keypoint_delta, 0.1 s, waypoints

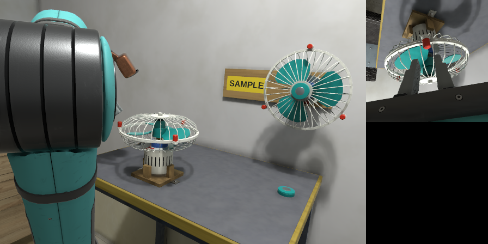R -199 127 758, 60 80 3, -5 0 100, 24. Camera 1185, 1 20 98, 100 -6 0

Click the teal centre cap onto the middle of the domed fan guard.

R526482493503498498504498499
